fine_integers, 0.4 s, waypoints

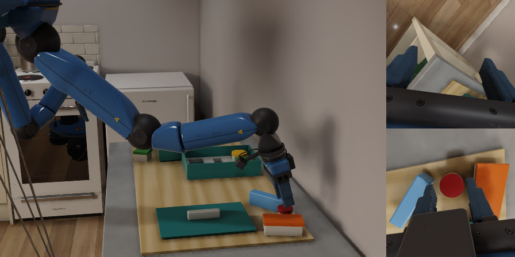R 533 -696 78, 25 -15 -96, -51 -86 0, 48. L 496 299 126, 35 7 -93, 93 4 35, 94. Base. Camera -407 -1474 627, 60 75 -28, 78 -63 -1
53253,-69571,7847,29207,-8029,4325,4789,49640,29850,12632,19979,21012,4426,9400,0,0,0

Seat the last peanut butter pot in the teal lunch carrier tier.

53183,-69627,5560,29293,-7933,4432,4789,49627,29893,12610,19976,21009,4422,9400,0,-13,0
